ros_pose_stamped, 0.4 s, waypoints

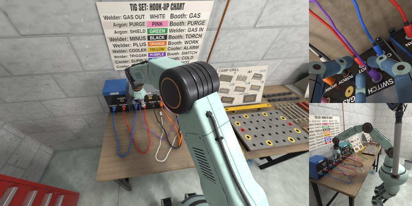R 578 224 148, 16 -2 -99, 90 41 14, 28, tips 0 -23 146, 19 11 146, -19 11 146. Base. Head -8 46. Camera 52 199 685, 69 -10 -72, -14 -99 0
pose: {position: {x: 0.5781, y: 0.2240, z: 0.1478}, orientation: {x: 0.541, y: 0.837, z: 0.036, w: 0.071}}
gripper: {position: 0.0285}
thumb: {thumb_x: 0.0000, thumb_y: -0.0234, thumb_z: 0.1463}
index: {index_x: 0.0189, index_y: 0.0108, index_z: 0.1465}
middle: {middle_x: -0.0186, middle_y: 0.0109, middle_z: 0.1461}
base: {forward: 0.0000, left: 0.0000, turn_left: 0.000}
head: {pan: -0.138, tilt: 0.803}

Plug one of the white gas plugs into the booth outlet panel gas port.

pose: {position: {x: 0.5300, y: 0.2111, z: 0.1718}, orientation: {x: 0.617, y: 0.784, z: 0.033, w: 0.065}}
gripper: {position: 0.0261}
thumb: {thumb_x: 0.0000, thumb_y: -0.0211, thumb_z: 0.1462}
index: {index_x: 0.0185, index_y: 0.0108, index_z: 0.1465}
middle: {middle_x: -0.0181, middle_y: 0.0107, middle_z: 0.1462}
